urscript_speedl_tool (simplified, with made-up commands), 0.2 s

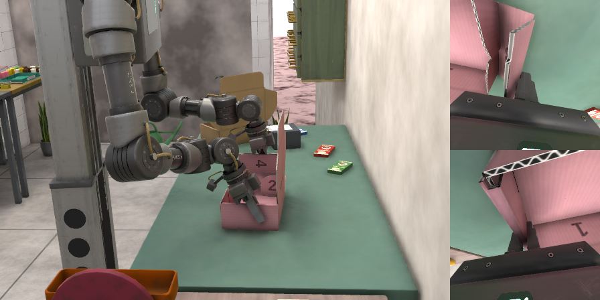R 69 613 1335, 45 89 -8, 17 0 98, 9. L 112 587 1639, 23 97 -4, 17 0 99, 0. Base. Camera 654, -1 30 95, 100 4 0

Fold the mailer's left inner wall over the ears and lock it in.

right: speedl(in_tool([0.000, 0.000, 0.000, 0.00, 0.00, 0.00]), a=5)
right: rq_move(255)
left: speedl(in_tool([-0.015, -0.126, -0.069, 0.01, -0.25, -0.05]), a=5)
left: rq_move(255)
set_base([0.000, 0.000, 0.00])
